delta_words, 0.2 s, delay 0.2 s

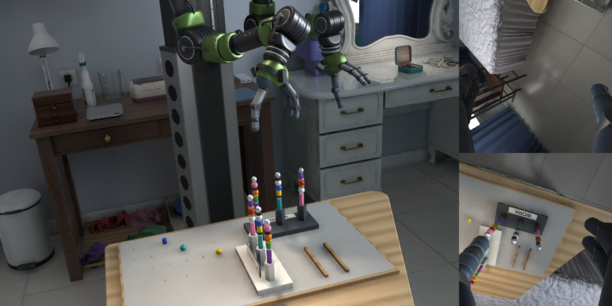R 83 385 1191, 0 100 1, 80 -1 60, 111, tips 0 -65 146, 12 64 147, -12 63 147. L 358 424 1516, 38 76 -53, -40 65 64, 126, tips 0 75 145, 12 -74 147, -12 -74 147. Base. Camera 670, -3 37 93, 100 9 0

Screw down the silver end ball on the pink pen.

R right 22 down 31 near 29 tipaway 5 ccw 31 tipright 1 close 31t500517500i500485500m500483500 L right 0 tipaway 0 B500500500
